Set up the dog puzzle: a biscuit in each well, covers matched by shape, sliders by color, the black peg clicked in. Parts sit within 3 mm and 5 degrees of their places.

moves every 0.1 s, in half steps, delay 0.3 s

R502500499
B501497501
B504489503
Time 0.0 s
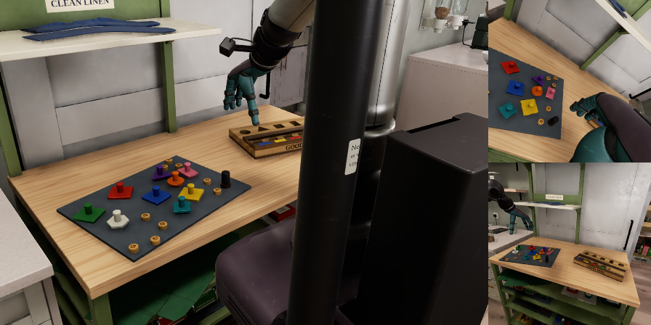C527 R504581476500600500448500585096t515488623i521606624m504606625r487607622l472604602e542485381

B508478507
B513467510
B517457513
R503500503 B520449516
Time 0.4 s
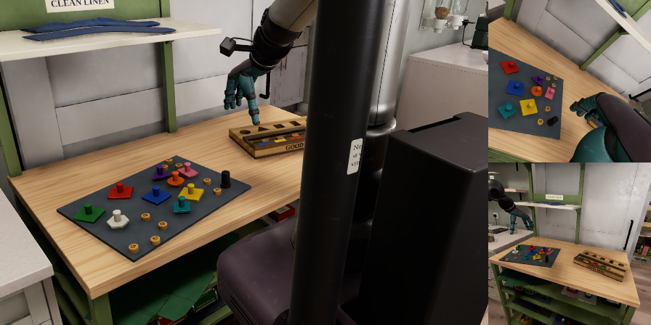C527 R505580477500600500447500585096t515488623i521606624m504606625r487607622l472604602e543485382

B522443518
B524439520
B525436520
B525435521
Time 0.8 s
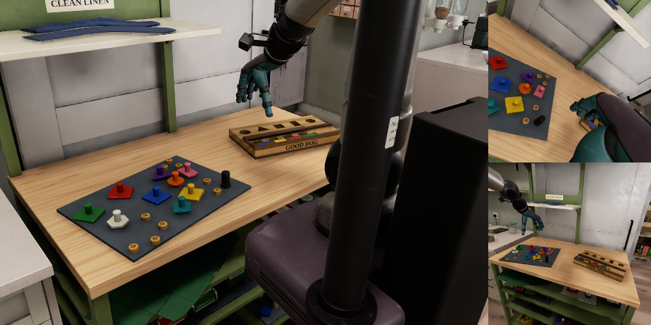C527 R513581492500600500444500583096t515488623i521606624m504606625r487607622l472604602e553485396

B525436520
B524440519
B521445517
B518453515
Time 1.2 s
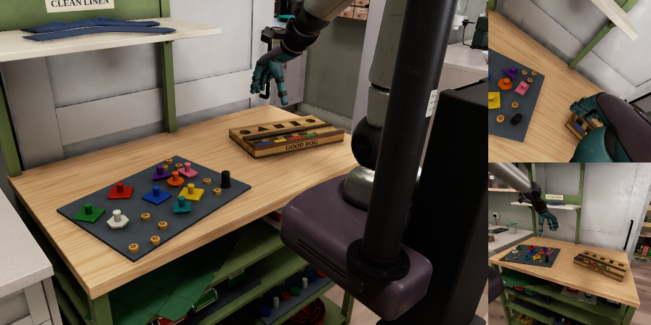C527 R522581510500600500440500580096t515488623i521606624m504606625r487607622l472604602e569485418

B515461513
B511471509
B507481506
hold
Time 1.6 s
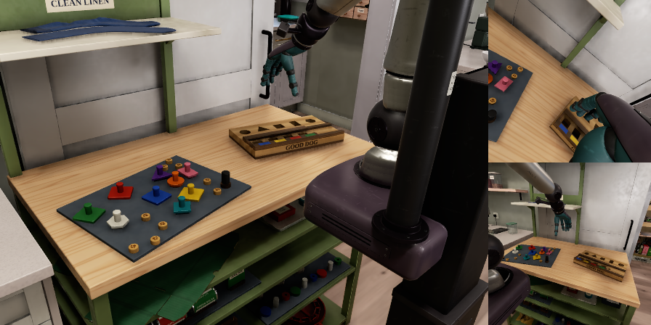C527 R530581530500600500435500576096t515488623i521606624m504606625r487607622l472604602e581485439

hold
hold
Rm500499500 B500499500
Ri498500500m500485500r500492501l500499501
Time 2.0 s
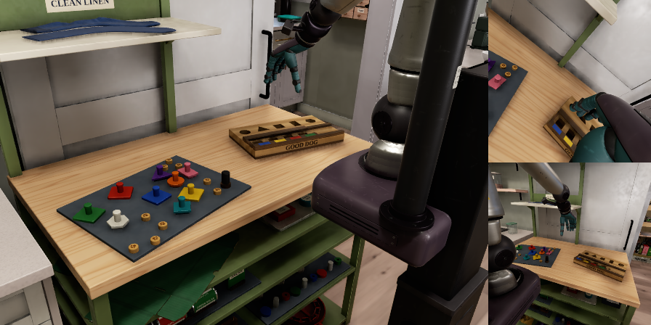C527 R532581536500600500434500575096t515488623i521606624m504606625r487607622l472604602e585485447

Ri496500500m500453485r500462496l502480507
Ri495500500m501446465r502438471l505448498
Rm502460454r502448450l507438471
Ri498500500m502484466r503476452l505461452
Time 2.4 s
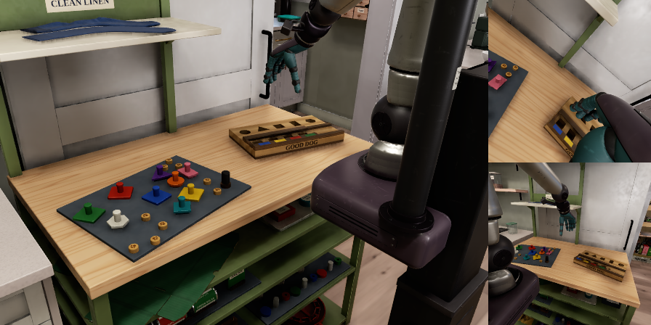C527 R532581535500600500434500575096t515488623i520606624m504595625r487600622l472603603e585485447

Rl502488464
Rm501499494l500501484
Rr500500498
R502502499r500500499l500501497
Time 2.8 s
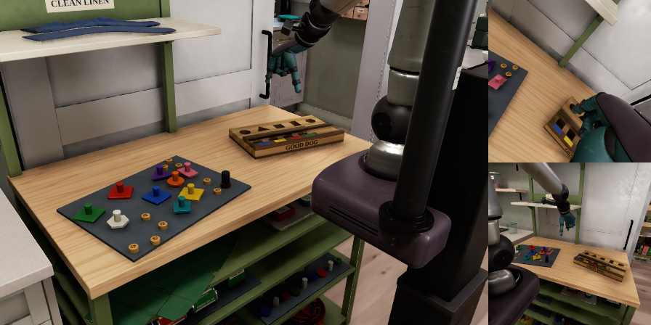C527 R532581535500600500434500575072t515488623i516605624m506544577r490540571l479538569e585485447

R502510499e500510500
R502522499e500522500
R502536499e500538500
R502550499e499548502
R502562499e497554505
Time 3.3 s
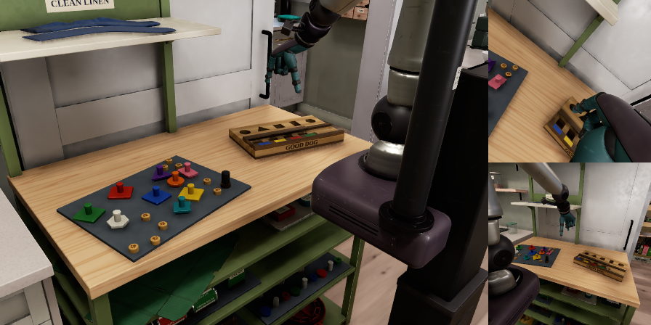C527 R532581535500600500434500575072t515488623i515606624m507544574r490540566l478539560e585485448

R502566499e497556505
R502562499e499558502
R502558499e500558500
R502556499e500558500
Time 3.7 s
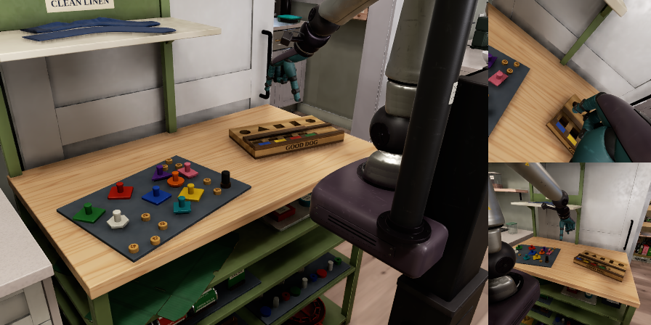C527 R532588535500600500434500575072t515488623i515606624m507544574r490540566l478540560e585492448

R502558499e500558500
R502556499e500558500
R502556499e500558500
R502556499e500558500
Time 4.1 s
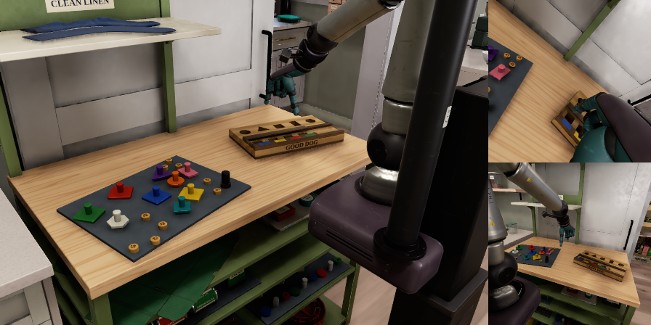C527 R532597535500600500434500575072t515488623i515606624m507544574r490540566l478540560e585501448

R502558499e500558500
R502558499e500558500
R502556499e500558500
R502554499e500558500
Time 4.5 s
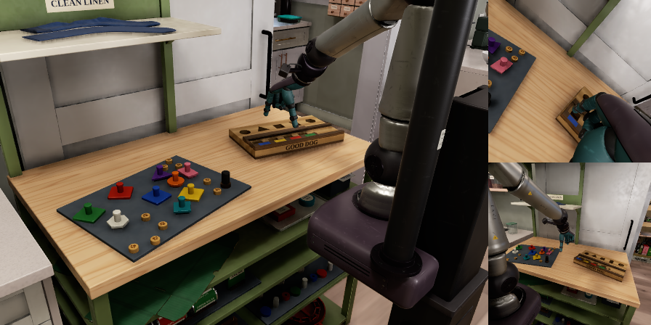C527 R532607535500600500434500575072t515488623i515606624m507544574r490540566l478540560e585510448

R502554499e500558500
R502556499e500558500
R502556499e500558500
R502554499e500558500
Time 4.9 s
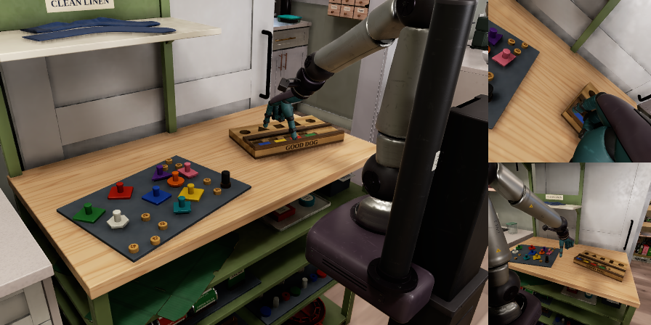C527 R532615535500600500434500575072t515488623i515606624m507544574r490540566l478540560e585519448

R500546500e503558495
R500534500e505548494
Re503532495
R502508499
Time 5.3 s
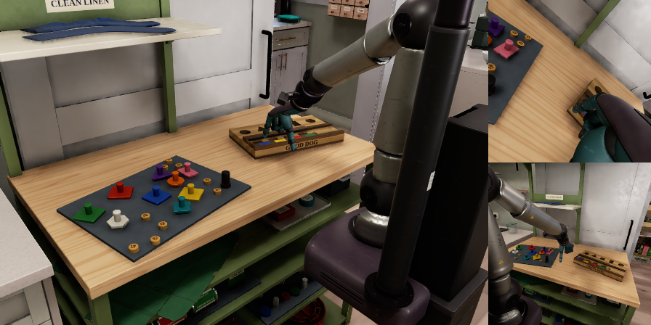C527 R532625535500600500434500575072t515488623i515606624m507544574r490540566l478540560e585528448

hold
hold
hold
R493492498t500504501i500496501
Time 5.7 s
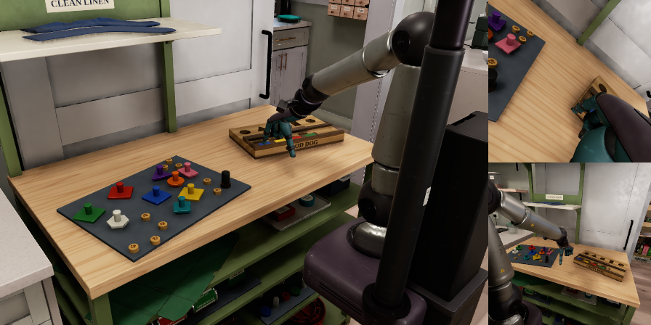C527 R532629535500600500434500575072t515488623i515606624m507544574r490540566l478540560e586534447

R482482495t500512501i500489501
R457476488t500512501i500487501
R429478479501500502500t500513500i500487500
R402486472t500512500i500487500
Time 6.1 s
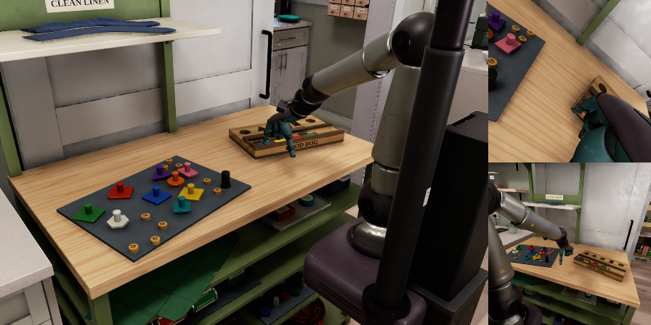C527 R532629535500600500434500575068t515490624i515602625m507544574r490540566l478540560e585534447

R384492467503500503500t500513500i500487500
R373496464t500513500i500487500
R366498462503502503500t500511500i500488500
R366502462503502503500t500509500i500495500
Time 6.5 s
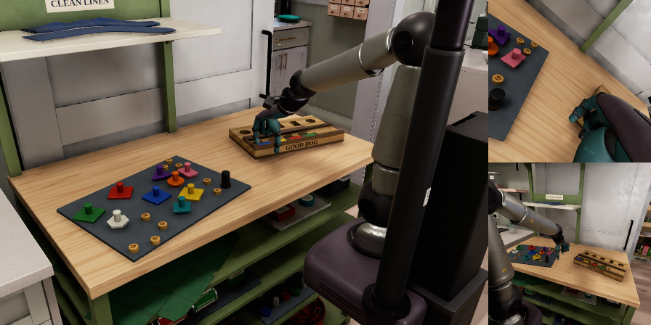C527 R521626532500600500434500575042t515507624i515584625m507544574r490540566l478540560e585534448

R366508462t500507500i500496500
R375528464503502503500t500502499i500495499
R387550469t501516496i502480495m500500498r500500498l501500498
R416572475503500503500t500506499i500494499m499500500r500500499l501500500
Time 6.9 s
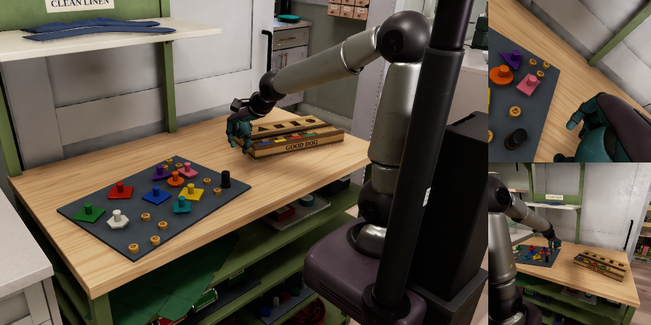C527 R503625528499600502434498576023t515520624i515572625m507544574r490540566l478540560e581534454

R443582483t502517496i502487496m500500498r500500498l500500498
R472574489501500504500t499493502i498511503m500500501r500500501l500500501
R488560495
R499536496i498511503
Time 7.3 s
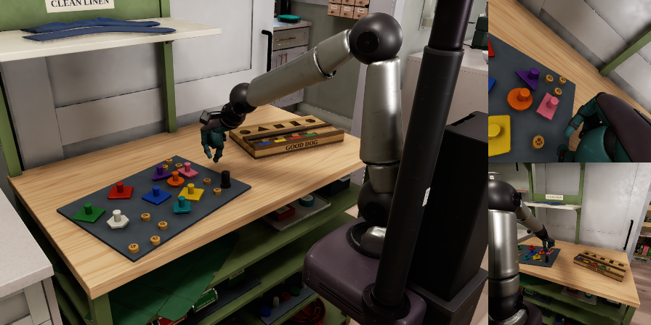C527 R483633522498600503435496576005t516531622i516560623m506544573r490540565l479539559e569536461

R502518499m500500501
hold
hold
hold
